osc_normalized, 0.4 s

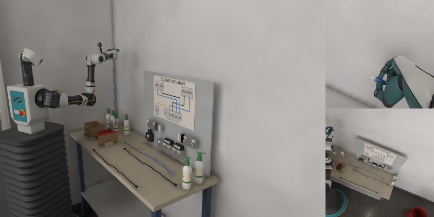R 621 -213 731, 79 56 23, 58 -82 0, 1, tips 17 36 106, 19 57 109, 6 45 63, -10 43 56, -22 42 50. Base. Camera -1090 -1568 809, 85 45 -26, 47 -88 0

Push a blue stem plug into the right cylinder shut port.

[-0.131, 0.224, 0.323, -0.045, 0.052, 0.321, 1.00, -0.004, 0.011, -0.005, 0.000, -0.008, -0.007, 0.000, 0.000, 0.000, 0.000, 0.000, 0.000, 0.000, 0.000, 0.000, 0.000, 0.000, 0.000]
